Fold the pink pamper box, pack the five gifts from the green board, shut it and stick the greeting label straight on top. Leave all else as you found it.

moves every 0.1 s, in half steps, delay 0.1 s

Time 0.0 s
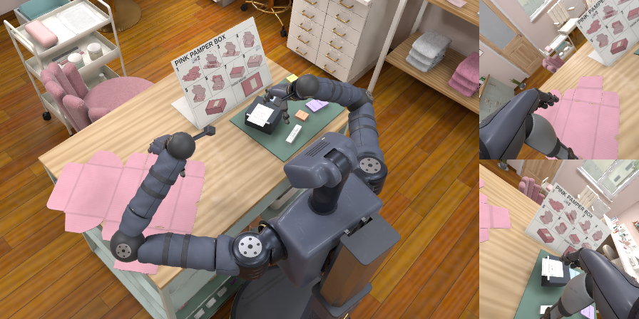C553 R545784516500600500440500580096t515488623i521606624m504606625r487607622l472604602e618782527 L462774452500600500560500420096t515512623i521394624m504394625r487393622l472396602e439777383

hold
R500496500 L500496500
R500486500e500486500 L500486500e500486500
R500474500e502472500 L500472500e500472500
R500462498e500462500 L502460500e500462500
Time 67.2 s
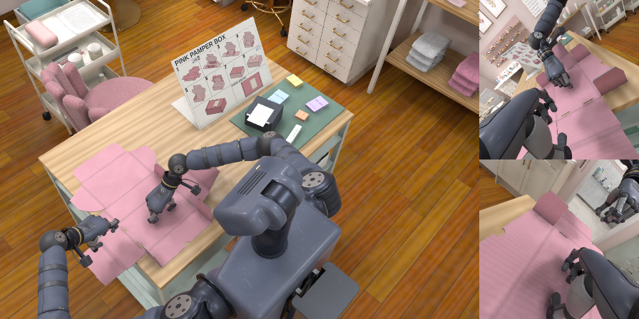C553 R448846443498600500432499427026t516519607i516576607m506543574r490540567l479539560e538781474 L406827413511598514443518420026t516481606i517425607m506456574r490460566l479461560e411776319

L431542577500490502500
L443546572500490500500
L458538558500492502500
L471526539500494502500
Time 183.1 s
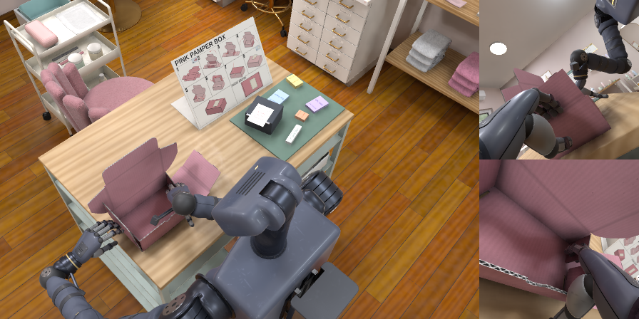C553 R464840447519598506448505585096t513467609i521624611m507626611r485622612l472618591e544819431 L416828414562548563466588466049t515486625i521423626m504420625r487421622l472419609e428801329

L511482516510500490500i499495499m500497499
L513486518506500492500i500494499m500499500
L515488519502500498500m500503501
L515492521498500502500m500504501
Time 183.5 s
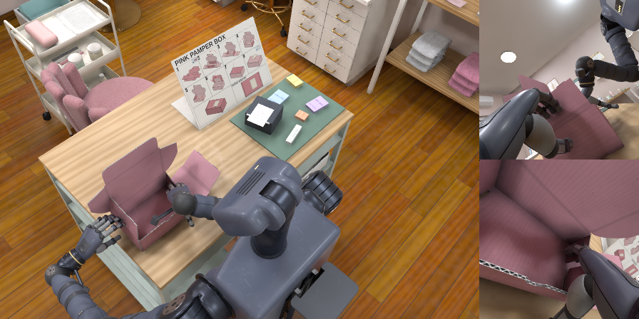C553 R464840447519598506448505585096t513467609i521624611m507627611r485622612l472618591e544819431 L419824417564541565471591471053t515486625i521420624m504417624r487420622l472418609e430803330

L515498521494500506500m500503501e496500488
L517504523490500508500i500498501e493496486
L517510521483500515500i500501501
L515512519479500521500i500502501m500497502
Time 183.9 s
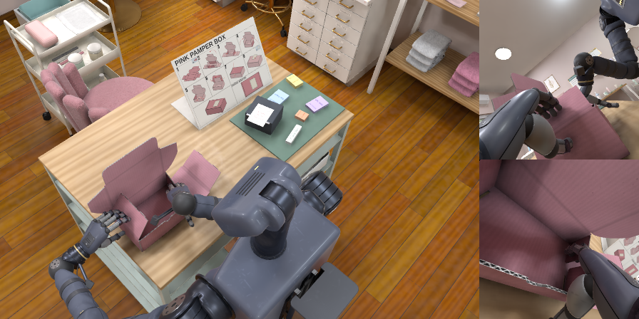C553 R464840447519598506448505585096t513467609i521624611m507627611r485622612l472618591e543819431 L422824421561550562465587465051t515486625i521418625m504423624r487420622l472418609e429802327

L511514518479500521500i500503500
L509516514479500519500m500498502
L506516512481500519500m499498501
L506516512483500517500
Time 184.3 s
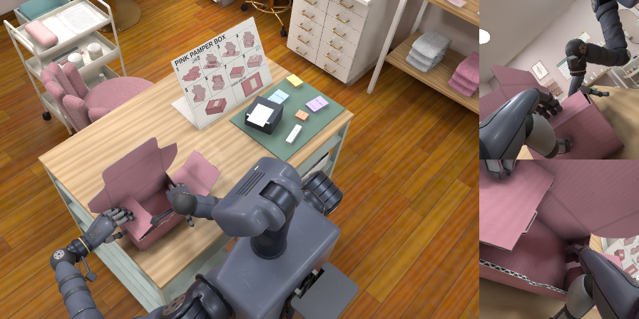C553 R464840447519598506448505585096t513467609i521624611m507627611r485622612l472618591e543819431 L424826422553565554454576454051t515486625i521420625m504420626r487420622l472418609e427800325

L504512510488500510500t501499500
L502510508m500501500
Lm500502500
hold
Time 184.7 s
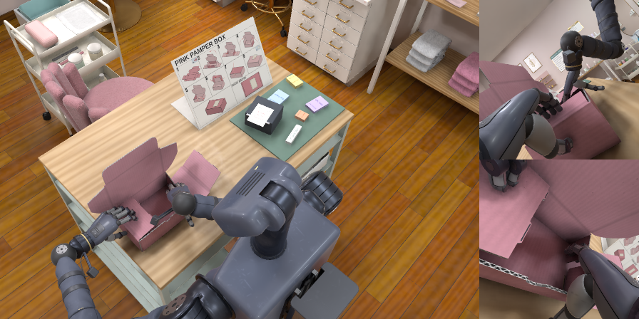C553 R464840447519598506448505585096t513467609i521624611m507627611r485623612l472618591e543819431 L424827423549572550449570450052t515487624i521421625m504418626r487420622l472418609e425799324

L502508506498500500500t500497499i500501500m500502499r500504500l500504500
L502512508494498508500t501492499i500504500m501503499r500505500l500505500
L502516508491496514500
L504518508489494518500
L504520510489492520500t500495500
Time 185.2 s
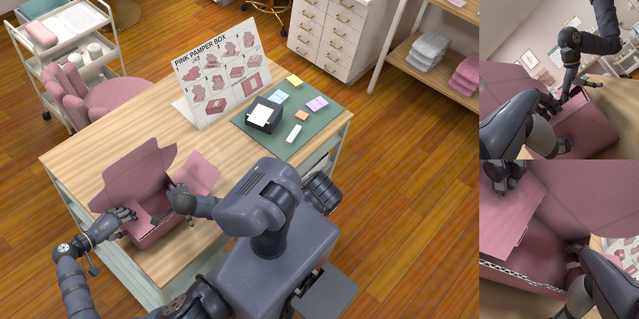C553 R464840447519598506448505585096t513467609i521624611m507627611r485623612l472618591e543819431 L424828423544576548446565447049t515485624i521422625m504420625r487424622l472423609e424798322

L504524510489492526500
L504526508489492530500
L502524508491490530500e489484476
L500524506495490530500
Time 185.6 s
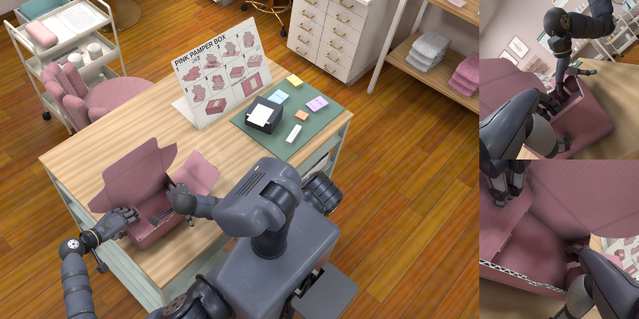C553 R464840447519598506448505585096t513467609i521624611m507627611r485623611l472618591e543819431 L425831424525586544438549438046t515483624i521422625m504421625r487425622l472423609e423796318

L498522504497492532500t500495500i500505500m500503500r500503500l500503500
L496520502499492532500
L494516502501492530500t500496500i500506500
L494514502501494528500t500495500i500506500m500503500r500502500l500502500
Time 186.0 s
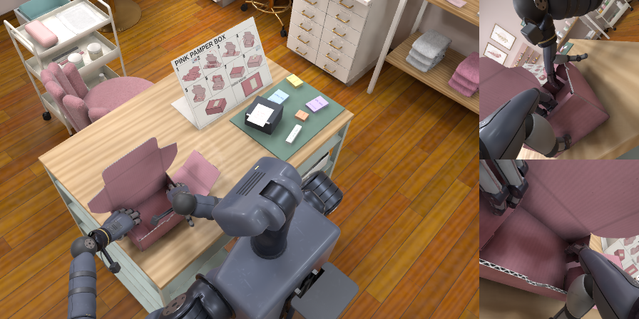C553 R464840447519598506448505585096t513467609i521624611m507627611r485623611l472618591e543819431 L424835424501590543433532433041t515480624i521424625m504423625r487427622l472425609e421793313

L494514504493496522500t500494499i500507499m500503499r500503500l500503500
L494512506487498517500t500493499i500507499m500504500r500503500l500503500
L496510506483500515500t500494499i500506499m500504500r500503500l500503500
L496510506483500515500t500497500i500503500m500502500
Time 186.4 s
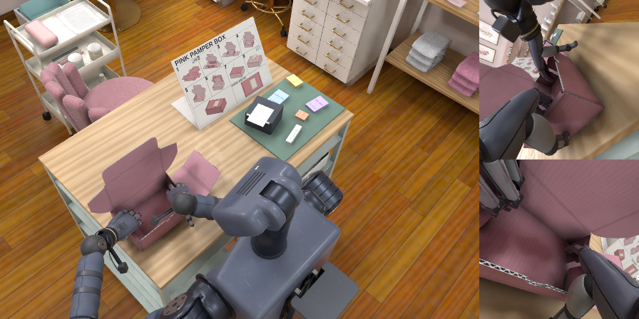C553 R464840447519598506448505585096t513467609i521624611m507627611r485623611l472618591e543819431 L423837424482591537430515430030t515474623i521430625m505428625r487431622l472429609e419790314

L496512506483500515500t500497500i500502500r500502500l500502500
L496512506483500515500t500496500i500504500m500502500r500503500l500503500
L496512506483500515500i500505499
L496510506485500515500t500496499m500503500r500502500l500503500
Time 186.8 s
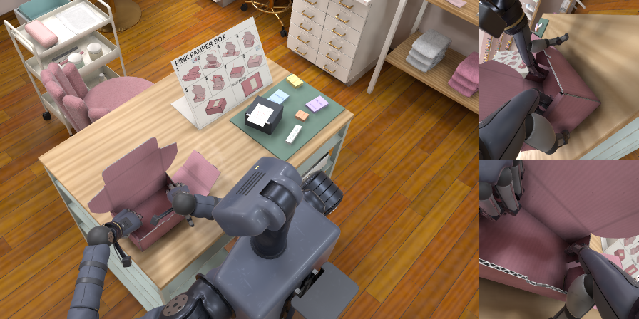C553 R464840447519598506448505585096t513467609i521624611m507627611r485623611l472618591e543819431 L422839424473592527430500429027t515472624i521432625m505429625r487433622l472431609e417789318

L496508504490500508500t499496499i500504499m500503500r500502500
L496504504496500502500t500496499r500502500l500502500
Lt500495499
Li500503500m499501500r500501500l501501500
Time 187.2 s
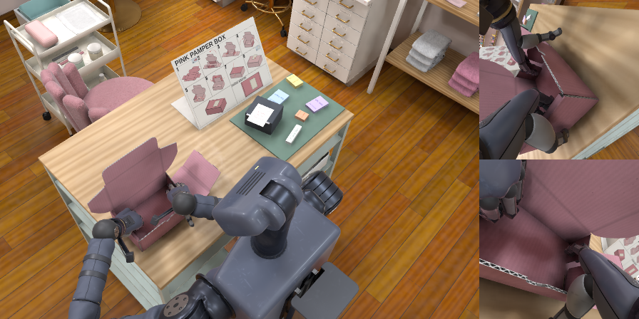C553 R464840447519598506448505585096t513467609i521624611m507627611r485623611l472618591e543819431 L422839424466592520430489429021t515470623i521436624m505433625r487436622l472434609e417788322

Lt500495499r500501500l501501500
Lt500494499i500504500m500502500
L496502502t500492498i500504499l500501500
R502518504 Lt500491498
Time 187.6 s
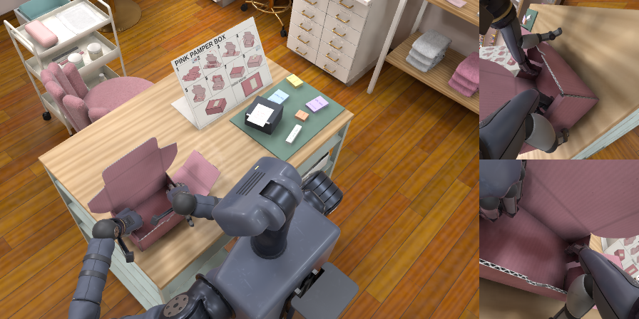C553 R464840447519598506448505585096t513467609i521624611m507627611r485623611l472618591e543819431 L422839424466592520430490429019t515470623i521437625m504434625r487437622l473435609e417788321

R500512504498500496500 L498502504i500504499
R498504504498500496500 Lt500491498i500506499m500503499r500502500l500502500
R498500506498500496500 Lt500491498r500503500
R498500504 Li499506498l500502500
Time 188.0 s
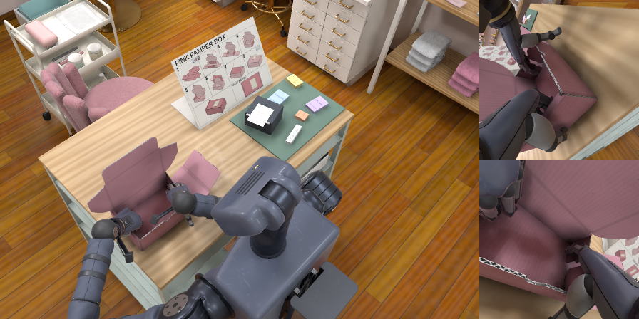C553 R464840447520598505447506585096t514468610i521624611m507626611r485622612l472618592e543819431 L421839424466592520430490429015t515467623i521438625m504436625r487438622l473436609e417788321

R500500502 Lt501490497i499506498m500502500r500502500l500502500
Lr500502500
Lt501491498
Rt501500500m497499500 Lt501493498l500501500
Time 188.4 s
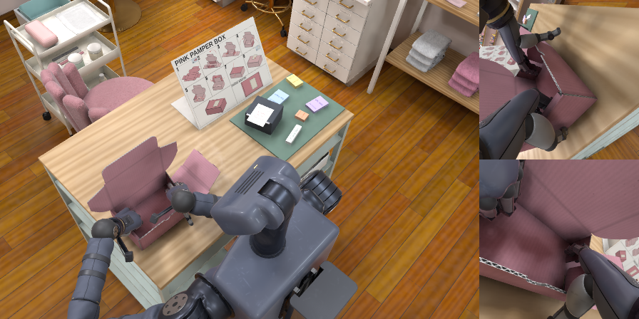C553 R464840447520598505447507584096t515469610i521624611m507627611r486622612l472617592e543819431 L421839424466592520430490429012t514466623i521439624m504439624r487441622l472439609e417788321

L500502500504500498500t502485495i500509497m500502499
L498502496516500487500t504472488i500516494m500506498
L496502492525500479500t505468485i499518493m500507497
Rt500501501 L496502492529500477500t505472486i499518492m500507497r501506497l500501500
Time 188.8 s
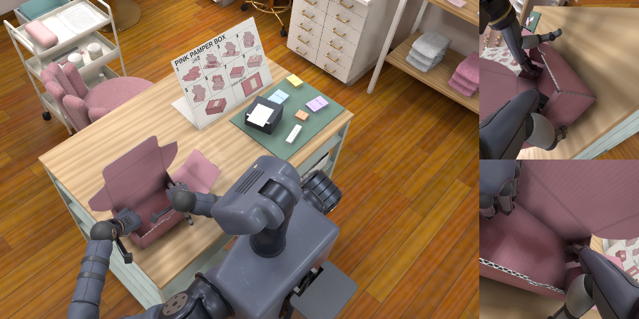C553 R464840448520598505447507584096t515468610i521624611m506627611r486622612l472617592e543819431 L421840424472592527430500429004t514461622i521442624m504441623r487441622l472440609e418789316

Rt500502502i500499501r502499501 L496504494525500481500t505471486i499519492m500508497r501508497l500502499
Rm498498502 L496502498t506471485i500520491m500509496l501504499
Lt506469484
Rr502498501l500499501 Lt507469483m501510496r501509496
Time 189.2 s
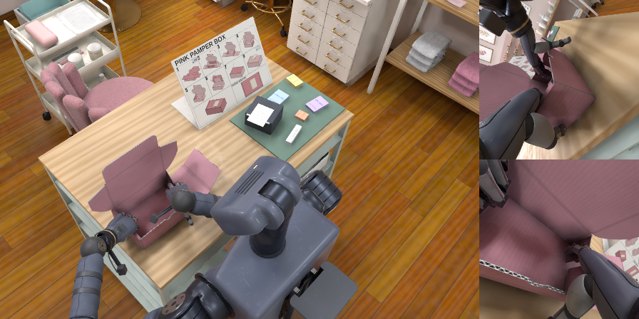C553 R464839447521598505447507584096t514470612i521624612m507627611r486622612l472617592e543819431 L421840424482590539430517430003t513460622i518443624m504441624r487440622l472438610e420791312

Rt501500500 L498504500504498502500
Rr502498502 L498508500512496510500
Rt500499499 L498514500517494515500
Rm497498501 L498518502519494517500
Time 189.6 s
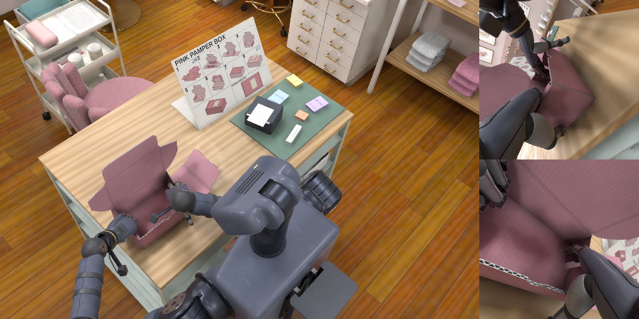C553 R464839448521598505447507585096t515470612i521623612m507627612r486622613l472617593e542819431 L421840424479588542430517430003t513460622i517443624m504442624r487440622l471438610e420791311

L496522502517496515500
Rt500499500i500501500 Lt507465481i503518492m500509496r501507497l501505499
L494524500508498508500
hold
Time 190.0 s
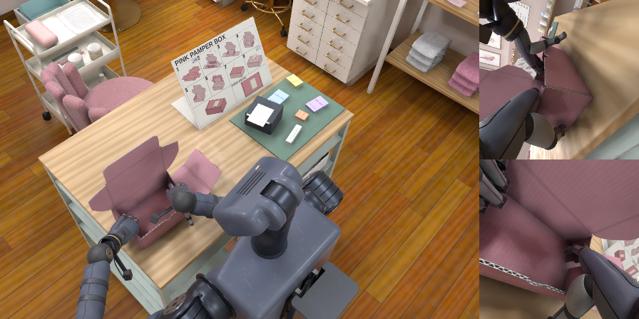C553 R464839447520598505447507585096t515469611i521624612m507627612r486621614l472616593e543819431 L421840424472583548431517430003t515461622i521444624m504442625r488440622l473437610e422793308

Ri500499500l500499501
Ri500501499m497500500r501503497l499504496 L498528498
Rt500500499r501506494l499506494 L498532498
L498538498
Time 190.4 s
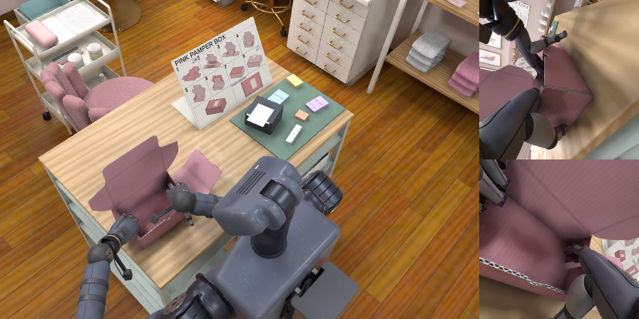C553 R464839447521598505447507585096t515468611i521624612m507627612r486621613l472617593e542819431 L421839424471583548431517430003t516461622i524444624m504442625r488440622l473437610e422793308

Ri500501499 L498544498
L498546498
Rm498498501 L498548498
hold
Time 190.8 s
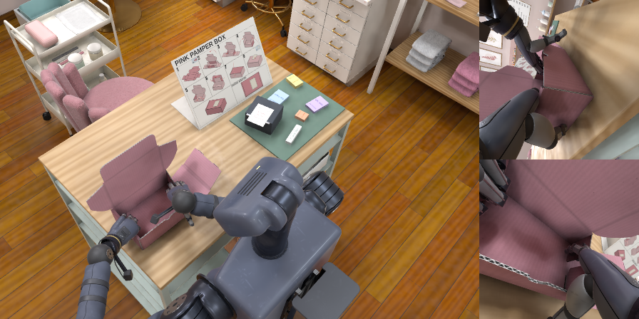C553 R465839447520598505447506585096t515468610i521626611m506628611r485626608l470622587e543819431 L421840424471582549431517429003t516461622i524444624m504442625r488440622l473437610e422793308

Rt500501501i500499500 L496548498
L496550498
hold
Rt500501501
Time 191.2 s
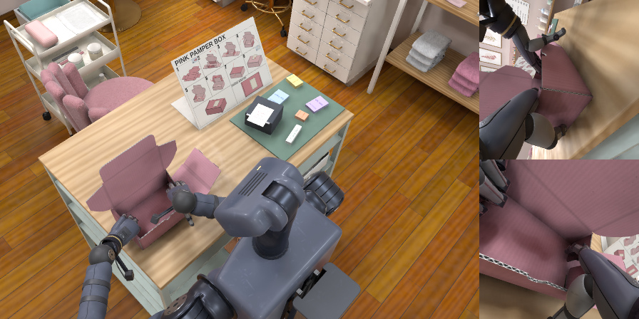C553 R465839447520598505447506585096t515469611i521625611m506628611r485627608l470622587e542819431 L421840424469582549432517429003t515461622i524444624m504442624r488440622l473438610e422793308

hold
hold
Lt505470484i496514494m501507496r500506498
Rt500499499 Lt503477490i496510496m500505498r500505498l500504499
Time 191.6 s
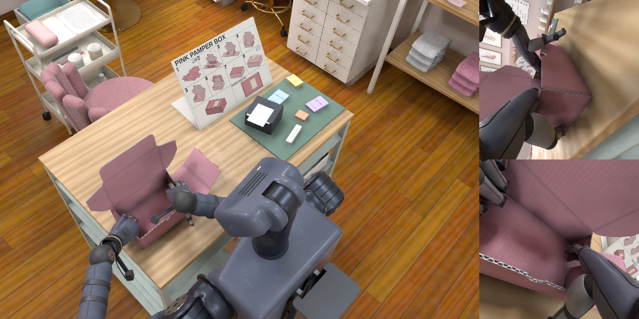C553 R465839447520598505447506585096t515470612i521625611m506628611r485627608l470622587e542819431 L421840424469582549432517429003t515461622i524444624m504442624r488440622l473438610e422793308

Lt502483494i496507498m500503499r500504498
L496550498t502488496i498505498m500502499
Lt502490497i499504499m500501499r500503499
Rt500501501m498498501 Lt502491497i500503499r500502499l500503499
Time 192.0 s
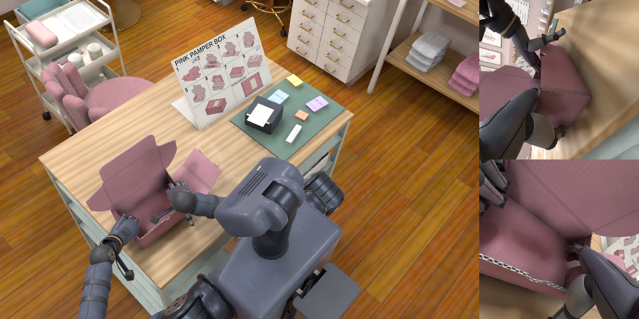C553 R465839447520598505447506585096t515468611i521625611m506628611r485627608l470622587e542819431 L421840424470582548432517429005t514462623i521444624m504442624r488440622l472438610e422793308

Lt502492498i500502499
Lt503493498i500501499m501500500
L496548496t503493499i500501500l500502500
Lt503494498r500501500
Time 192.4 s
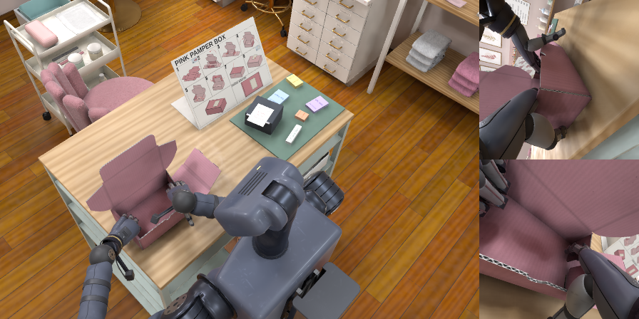C553 R465839447520598505447507585096t515469611i521625611m506628611r485627608l470622587e542819431 L421841425470582549432517429007t514464623i521444624m505441624r487440621l472438610e422794308

Li500501500m499500500
Rt500499499 Lt502494498
Lt502494499
L494538496t501496499
L494518496t500499500i500500501m501500500r500501500l500501500
Rt500501501 L494506496t500501500i500499500m501499500r500499500l500499500
L496504498t500502500i500497500m500497500r500497500l500497500
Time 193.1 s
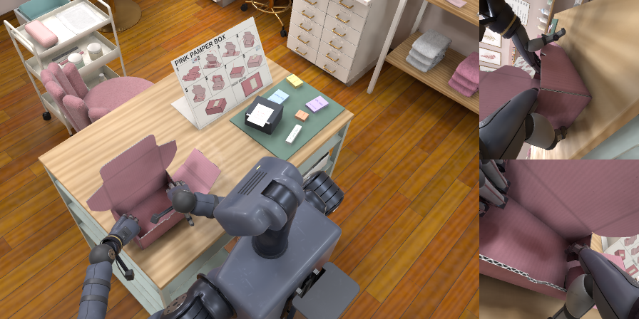C553 R465839447520598505447507585096t515468610i521625611m507628611r485626608l470622587e542819431 L421841425470583548432517429008t513465623i521444624m504441624r487440622l472438610e422793308

Lt500503500i500496500m500496500r500495500l500495500
L500506496t500506500i500491501m500493501r500491500l500492500
L500506496502502500500t501514500i500485501m500487501r500487500l501489500
L498500498496502498500t501512501l500490500
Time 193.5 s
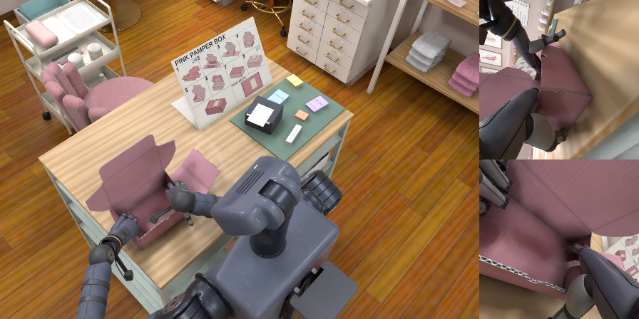C553 R464840447521598505447507585096t515469611i521625611m507628611r485626608l470622587e542819431 L420840425469581550431517430016t513469624i521439625m504437624r487435622l473433610e422793307

L498490498488504492500i500492500l500493499
Rt500499499 L500476500480504487500i500497500m500497500
Ri500501500 L502464500473504483500
L502460500469506479500i500499500
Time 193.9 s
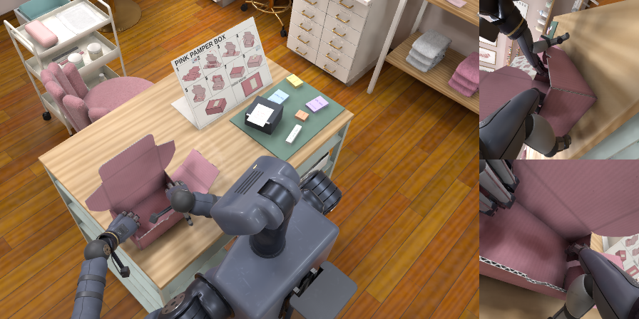C553 R464840447521598505447507585096t515469611i521625611m507627611r485626608l470622587e542819431 L420838424475587542431514429040t514481624i521426625m504426625r487425622l473423609e420791310

L500456500469506477500t501500500
L500448500471504477500
L502440498473504477500
L506428496473504477500
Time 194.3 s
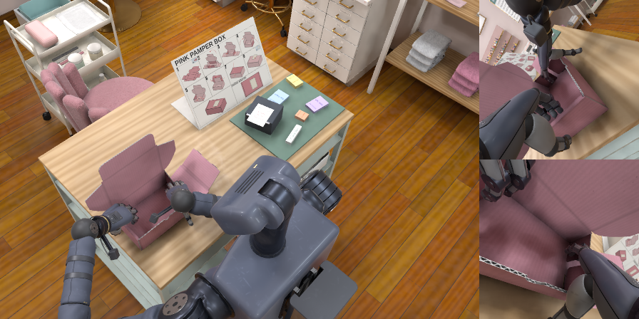C553 R464840447521598505447507585096t515468610i521626611m507627611r485626608l470622587e542819431 L421826423494598519430510429041t515481625i521425625m504425625r487425622l473422609e414783322

L506434496477502479500
L502464498488502488500
L500492500
hold
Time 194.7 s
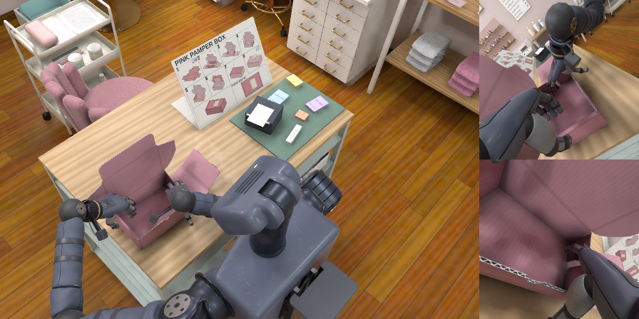C553 R464840448521598504447507585096t515468610i521626611m507627611r485626608l470622587e542819431 L422815422506600506430509429041t515481625i521425625m504425625r487425622l473422609e412779327

hold
hold
hold
L502500498
L504500498
